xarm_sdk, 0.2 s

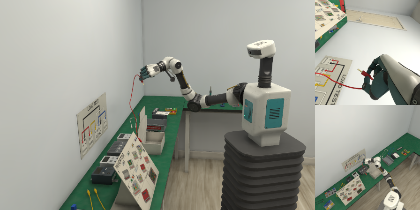R 591 -399 545, 84 -28 -48, 40 90 17, 0, tips 18 36 106, 19 56 108, 6 45 63, -10 43 56, -22 42 51. Base. Camera 802 1320 920, -17 -94 -30, -98 19 -1
arm.set_servo_cartesian([590.6, -399.2, 545.2, 160.2, 59.6, 139.1])
arm.set_gripper_position(0)
arm.move_thumb(18.1, 35.7, 105.9)
arm.move_index(18.7, 55.9, 107.8)
arm.move_middle(6.4, 45.4, 62.6)
arm.move_ring(-10.2, 43.2, 56.2)
arm.move_little(-21.8, 42.2, 51.3)
base.move(0.0, 0.0, 0.0)

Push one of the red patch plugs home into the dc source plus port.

arm.set_servo_cartesian([588.8, -403.9, 535.9, 171.4, 63.3, 150.2])
arm.move_thumb(19.8, 49.5, 98.8)
arm.move_index(21.8, 41.1, 97.9)
arm.move_middle(6.4, 45.5, 62.7)
arm.move_ring(-10.3, 43.3, 55.8)
arm.move_little(-21.4, 42.2, 51.3)
base.move(-0.1, -0.1, 0.0)
